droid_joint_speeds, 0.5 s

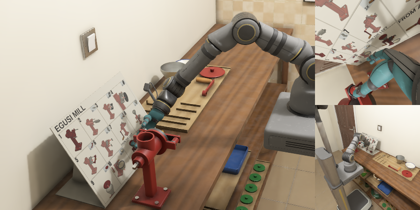R joints -20 51 1 85 89 41 26, 551 349 151, 0 100 0, 42 0 -91, 80, tips 7 -9 103, 18 83 105, 3 84 105. Torso joints 583. Base. Camera -58 1409 909, 39 -79 -47, -91 -41 -8

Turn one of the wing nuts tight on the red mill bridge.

[0.04, 0.07, 0.08, 0.11, 0.17, -0.05, -0.27, 0.05, 0.008, 0.009, 0.003, 0.000, 0.000, 0.000, 0.000, 0.000, 0.000, 0.000, 0.000, 0.000, 0.000]
